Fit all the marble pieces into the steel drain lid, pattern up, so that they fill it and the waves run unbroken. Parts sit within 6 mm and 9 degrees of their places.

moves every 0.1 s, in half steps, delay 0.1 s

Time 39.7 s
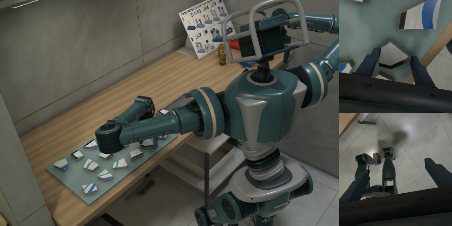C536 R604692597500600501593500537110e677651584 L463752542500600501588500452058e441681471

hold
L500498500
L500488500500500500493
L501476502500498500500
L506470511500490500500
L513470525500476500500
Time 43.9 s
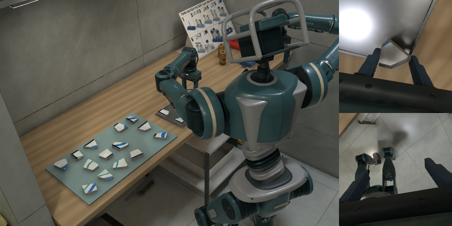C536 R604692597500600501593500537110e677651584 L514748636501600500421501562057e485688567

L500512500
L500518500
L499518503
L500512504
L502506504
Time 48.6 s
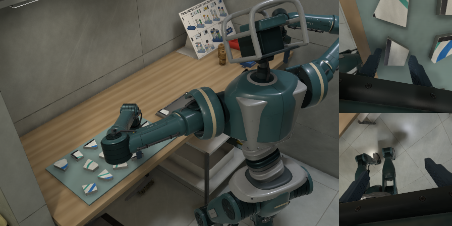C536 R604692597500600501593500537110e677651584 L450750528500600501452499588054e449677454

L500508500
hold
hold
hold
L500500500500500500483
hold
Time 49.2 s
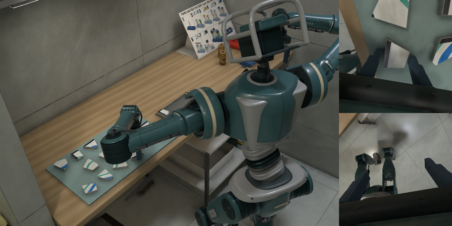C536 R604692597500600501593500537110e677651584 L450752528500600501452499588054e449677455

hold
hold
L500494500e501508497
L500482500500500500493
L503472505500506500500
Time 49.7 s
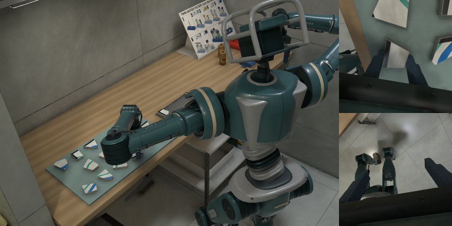C536 R604692597500600501593500537110e677651584 L450751528500600501452499588043e449678454

L507468517500516500500
L517474539500536500504
L526482561500560500500
L532490576500576500500
L535494586500584500500
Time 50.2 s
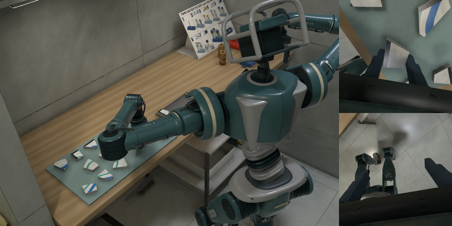C536 R604692597500600501593500537110e677651584 L455744538500600501486499599043e445679461

L535496586500586500500
L536498587500588500500
L538500586500588500500e484508604
L539500588502588499500e492504598
L536498587503588501500e500504596
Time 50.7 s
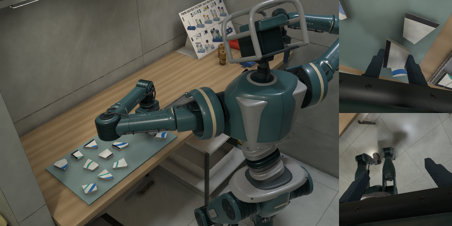C536 R604692597500600501593500537110e677651584 L464744559500600500558500582043e437683489

L538500586501588502500e506506595
L539500588500588500500e513504600
L536500587500590500500
L536498587502590499500
L538502586502588499500
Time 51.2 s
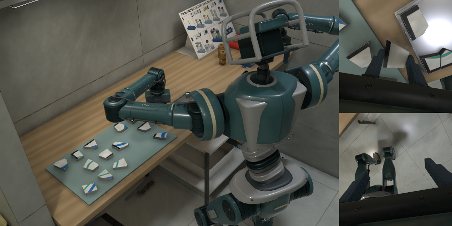C536 R604692597500600500593500537110e677652584 L476743586500600500600500501043e440684516

L537510585500586500500
L532512580500580500500
L526512565503566501500
L519512544503546501500
L510510522502524499500
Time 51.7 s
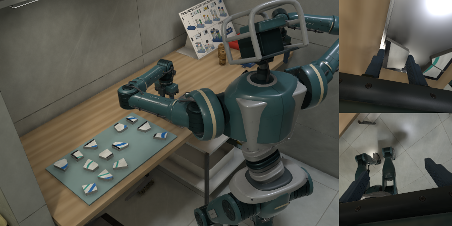C536 R604692597500600501593500537110e677652584 L485746606501600500578500438043e450686538

L502506508
L499502503500502500500
L500500500
hold
hold
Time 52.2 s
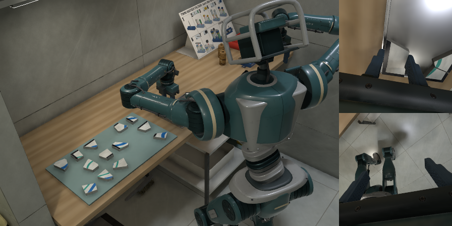C536 R604692597500600501593500537110e677652584 L486747609501600501571500429043e452687541

hold
hold
L499498498
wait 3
L500504500
L500508500
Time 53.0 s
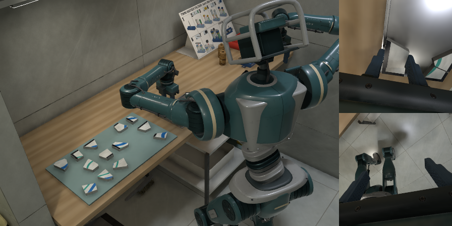C536 R604692597500600501593500537110e677652584 L486747608501600501571500430043e452686541

L500514500
L500518500
L498516501
L497512499
L497508499
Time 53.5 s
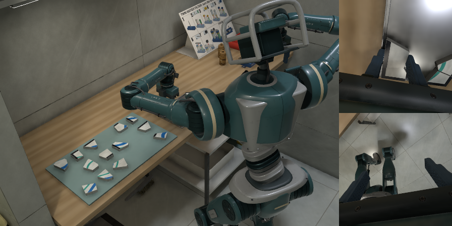C536 R604692597500600501593500537110e677652584 L485751609501600501571500430043e452688541

hold
hold
L500500500
hold
hold
L500500500500498500519
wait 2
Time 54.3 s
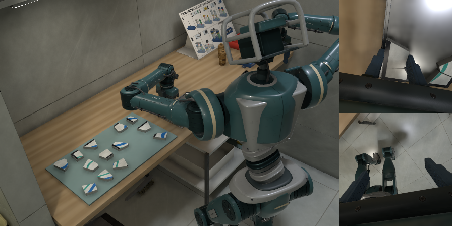C536 R604692597500600501593500537110e677652584 L485752609501600501571500430043e452689540

hold
hold
hold
L500494500
L500484500
L495474496
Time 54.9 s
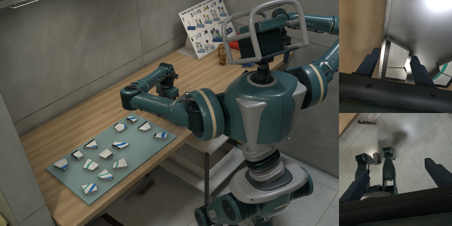C536 R604692597500600501593500537110e677652584 L485752609501600501572500430062e452689541

L487470489
L469472476
L447480461500498500500
L427486446
L415492435500498500500
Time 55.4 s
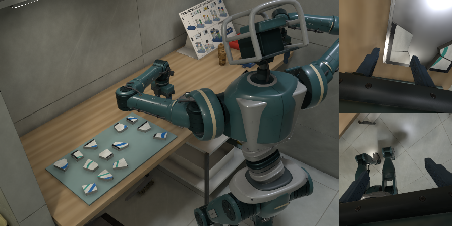C536 R604692597500600500593500537110e677652584 L478745603501600501572500431062e447685534

L406496428500496500500
L404500427
L404500427497498499500
L405500426
L404500424500498500500
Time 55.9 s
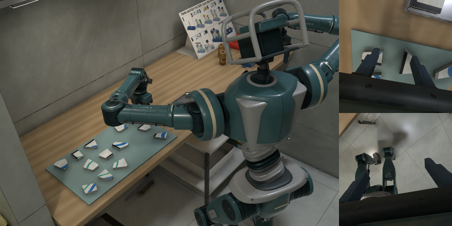C536 R604692597500600500593500537110e677652584 L452743584501600501574500432062e438684509

L403500425
L404500427498498501500
L406500428498496501500
L404502427
L403504425500498500500
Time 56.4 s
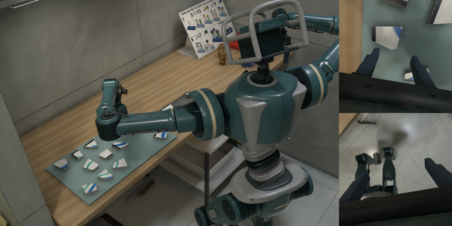C536 R604692597500600500593500537110e677652584 L426743564501600501575500434062e437684489

L411508432500498500500
L423512442
L441514455501498502500
L460512469
L478510485498498501500
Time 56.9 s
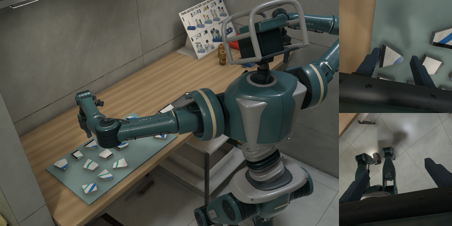C536 R604692597500600501593500537110e677652584 L403746547501600502576501435062e439683480

hold
hold
hold
hold
hold
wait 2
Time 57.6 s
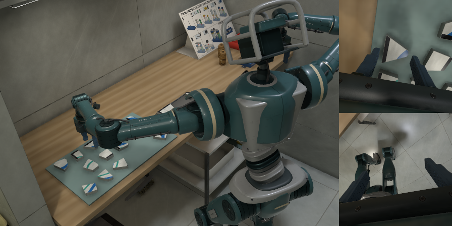C536 R604692597500600501593500537110e677652584 L400747545500600501577501436062e439683480

L501500502
hold
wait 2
L501510497
L500518496
L499520498
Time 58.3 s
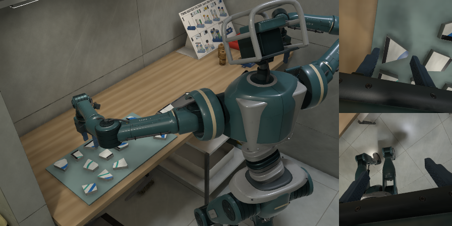C536 R604692597500600501593500537110e677652584 L400748545500600501577501436062e439684480

L498516501
L500510500
hold
hold
hold
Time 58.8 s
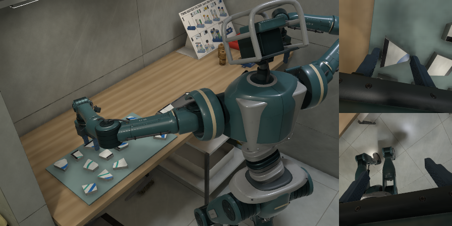C536 R604692597500600501593500537110e677652584 L400752545500600501577500436062e439684481

L500498500500500500484
hold
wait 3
L500500500500500500493
L500494500
L500482500500500500504
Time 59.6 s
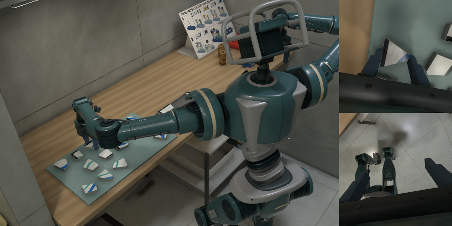C536 R604692597500600501593500537110e677652584 L400751545500600501577500436051e439684481

L505472504
L516470512
L532474526
Re500500500 L551480543e498492513
L571488559500502500500
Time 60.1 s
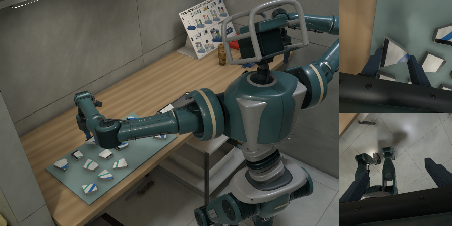C536 R604692597500600501593500537110e677652584 L404745548500600501577501436051e439683480

L587492571
L594498576
L595500578
L597500577
L597500577e500500571
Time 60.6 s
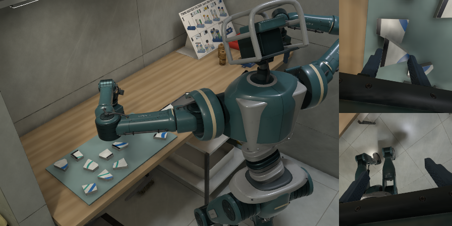C536 R604692597500600501593500537110e677652584 L427743567500600501576501435051e437683491

L595500578500502500500e504498575
L595498578e510500586
L594500576
L595500578
L595500578502502499500
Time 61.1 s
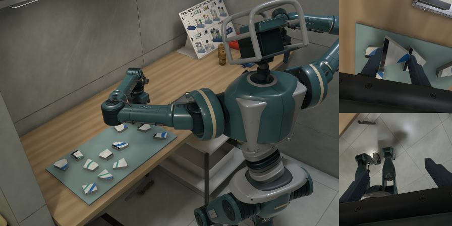C536 R604692597500600501593500537110e677652584 L454743588500600500576500435051e439684514

L597500577
L596498576
L594498576
L595500578
L595504578500502500500e571496584
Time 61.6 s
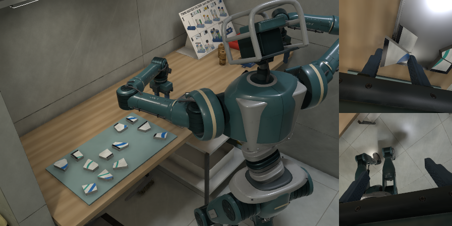C536 R604692597500600501593500537110e676652584 L481743609501600500575500434051e451685540

L587508571
L575510562
L560514547
L540516531
L518512517502502499500
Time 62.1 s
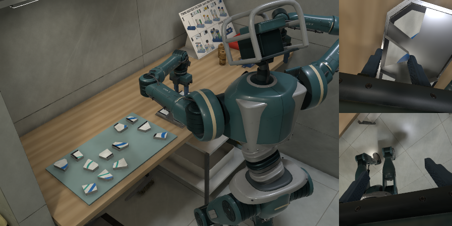C536 R604692597500600501593500537110e676652584 L504746627501600500575499434051e471686559

L506504506
hold
hold
hold
L497500499
L496502497
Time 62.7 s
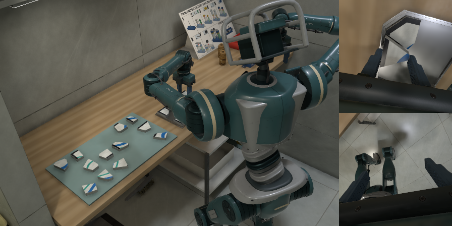C536 R604692597500600501593500537110e676652584 L506747629501600500574499433051e473687561

L499504498
L500506500
L500512500
L500518500
L501518502
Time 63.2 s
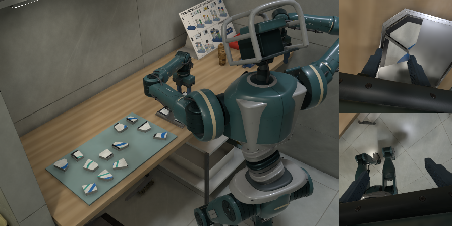C536 R604692597500600501593500537110e676652584 L506750629501600500574499433051e473688561

L502512504
L502506504
L499504503
hold
hold
L500502500500500500520
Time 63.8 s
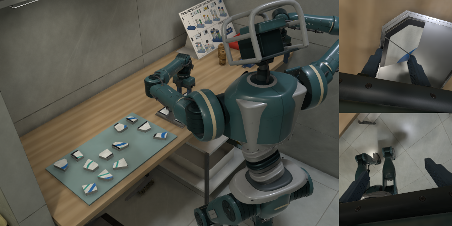C536 R604692597500600501593500537110e676652584 L506752630501600500574499433051e474689561

hold
hold
hold
L500498500
L500490500
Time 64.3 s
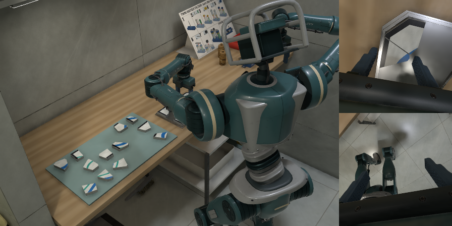C536 R604692597500600501593500537110e676652584 L506752630501600500574499433071e474690561

L499478498500498500500
L493470490500488500500
L481470478500478500500
L465474460500470500500
L449482444500466500500
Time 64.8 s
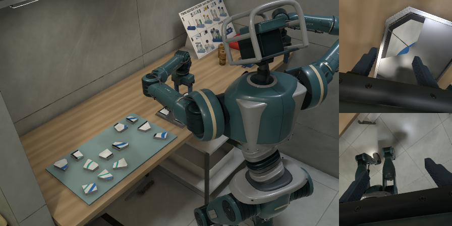C536 R604692597500600501593500537110e676652584 L504746627501600500580499440071e471687559

L436490428500462500500
L428494418497462499500
L425498413497462499500
L425500413500462500500
L425502413500462500500
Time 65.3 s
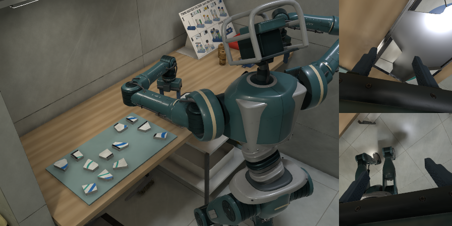C536 R604692597500600500593500537110e676652584 L486743607501600500596499471071e451685540

L425502413500464500500
L426504415498464501500
L427506417497462499500
L433510423499462498500
L443512433500464500500
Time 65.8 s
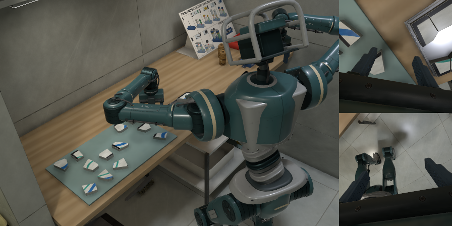C536 R604692597500600500593500537110e676652584 L465744584501600501600499507071e439685513

L459514454498468501500e494494447
L477514474498474501500
L489508488
L495502496500496500500
hold
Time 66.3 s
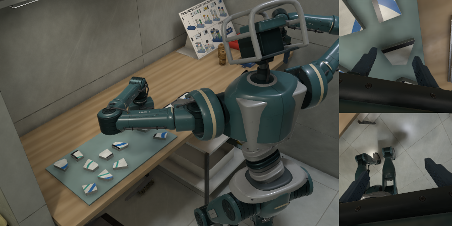C536 R604692597500600500593500537110e677651584 L456747573500600501595499533071e437685499

hold
L500510500
L502520499500498500500
L502522499
L500516500
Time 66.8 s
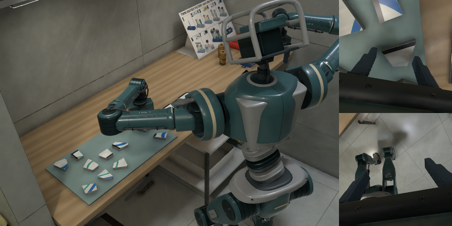C536 R604692597500600501593500537110e677652584 L456749573500600501594499534071e437685499

L500508500
hold
hold
L500500500500500500483
hold
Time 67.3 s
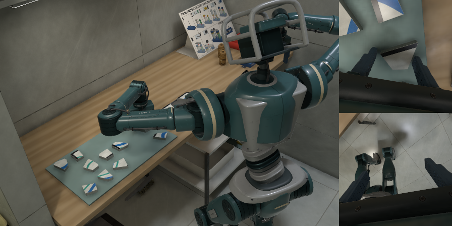C536 R604692597500600501593500537110e677651584 L456751572500600501594499534071e437686499

hold
hold
hold
L500488500500500500493
L501476502500502500504
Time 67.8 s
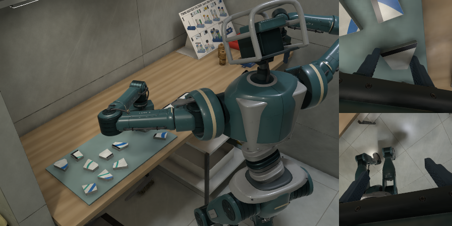C536 R604692597500600501593500537110e677651584 L456751572500600501594499534060e437686499

L510470506500510500500
L523470513500524500500
L541476521500546500500
L555484525498566501500
L559490529500580500500
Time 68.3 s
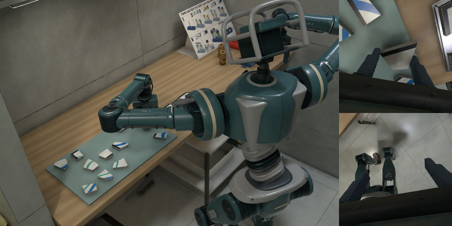C536 R604692597500600501593500537110e677651584 L462744576500600501600500508060e437685503

L560494531500588500500e509494554
L562498530500590500500
L561500528499588498500
L561500528499590498500
L559500529500588500500
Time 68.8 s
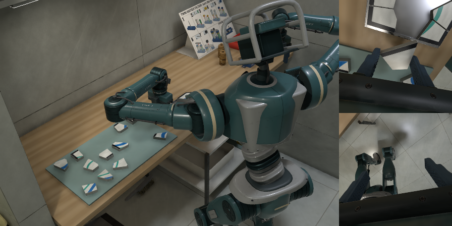C536 R604692597500600501593500537110e676652584 L479743584501600500572500431060e440684517

L560500531502588499500
L560500531501590497500
L559500529500590500500e528498555
L559500529500590500500e530494554
L559500529500590500500e530494552
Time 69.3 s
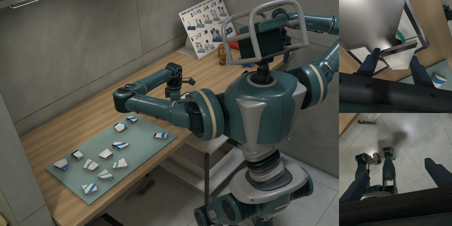C536 R604692597500600501593500537110e676652584 L496743592501600500495500400060e446685532

L561500528500590500500
L560500531500590500500
L560504531502590499500
L559510529502584499500
L556512529500574500500
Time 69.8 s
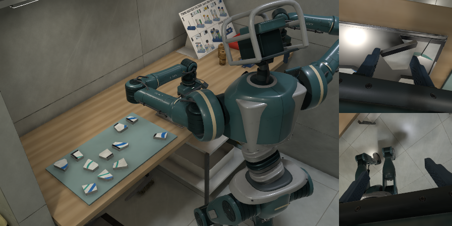C536 R604692597500600501593500537110e676652584 L513744600501600501421501439060e456685547

L545512521500554500500
L530512513500532500500
L513506507500514500500
L504502503500504500500
hold
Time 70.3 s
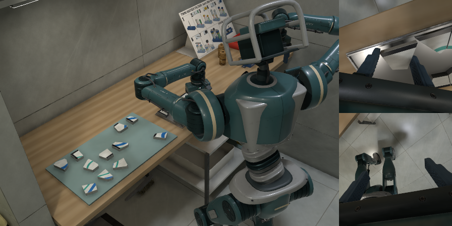C536 R604692597500600501593500537110e676652584 L522747604501600500404501471060e464687554

hold
L500500500500502500500
L503500501
L503502501
L500506500
L500514500
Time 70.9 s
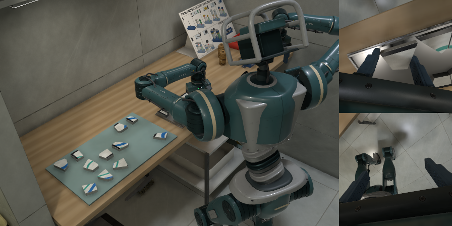C536 R604692597500600501593500537110e676652584 L522747604501600500404501472060e465687555

L500518500
L501516497
L501510497
L501506497
L502504499
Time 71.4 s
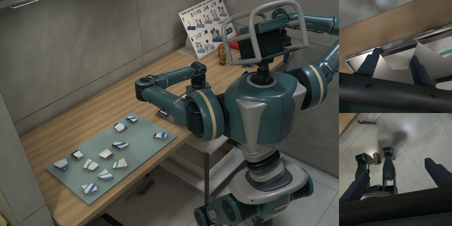C536 R604692597500600501593500537110e676652584 L522751604501600500404501472060e465689555

L500502500
hold
hold
L500500500500502500510
L500500500500502500506
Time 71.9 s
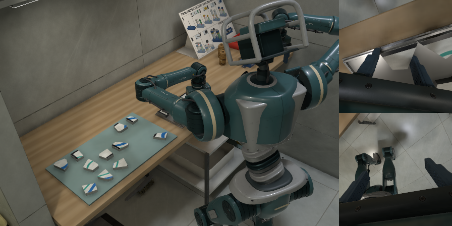C536 R604692597500600501593500537110e676652584 L522752604501600500404501472061e465689555

hold
hold
L500494500
L500484500
L495476496500494500500
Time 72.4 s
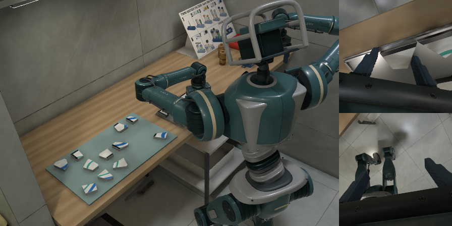C536 R604692597500600501593500537110e676652584 L522751604501600500404501473066e465689555

L484470491500482500500
L464472481500464500500
L443480470500442500500
L426488460500424500500
L419492455500412500500
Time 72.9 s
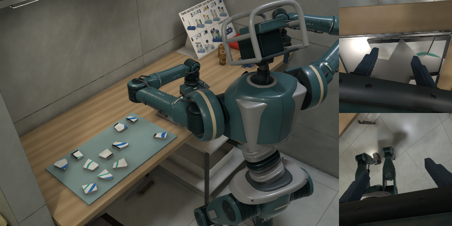C536 R604692597500600501593500537110e676652584 L515745600501600501415501448066e458686549

L417496452500406500500e445490423
L417500452499404498500
L416500454499402498500
L416500454498402501500
L415500453498404501500
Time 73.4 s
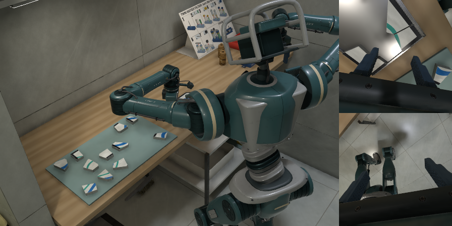C536 R604692597500600500593500537110e677652584 L489743586501600501497501400066e444684528

L415500453500404500500
L418500454500404500500
L418500454498404501500
L416500454498404501500e491490430
L416500454500404500500
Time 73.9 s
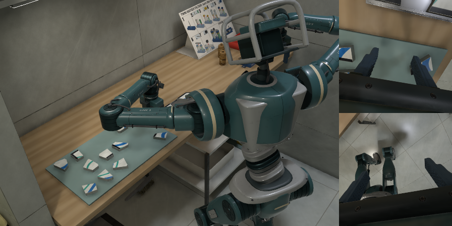C536 R604692597500600500593500537110e677652584 L466744573501600501578500437066e438685505

L416500454500404500500
L415500453500404500500
L415500453500404500500
L418500454498404501500
L416500454498404501500
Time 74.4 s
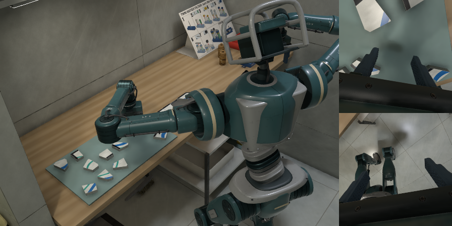C536 R604692597500600501593500537110e677652584 L442744561501600501597499525066e438683486

L417500456500406500500
L418500454500404500500
L418500454500404500500
L417500456499406503500
L416500454498404501500
